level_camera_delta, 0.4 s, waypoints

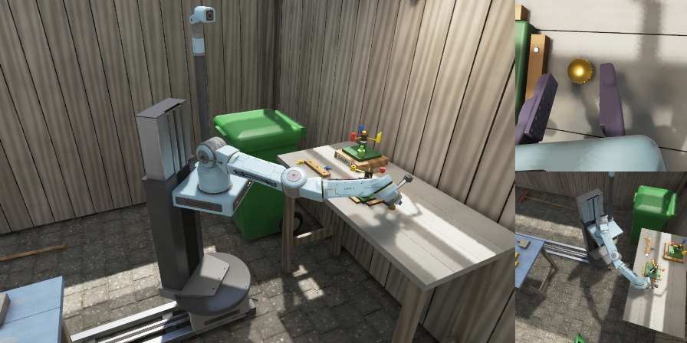R 576 776 1167, 59 65 47, 62 0 -78, 43. Base. Camera 832, 0 48 88, 100 0 0

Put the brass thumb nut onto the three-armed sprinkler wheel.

R504541519500500500494 B500500500
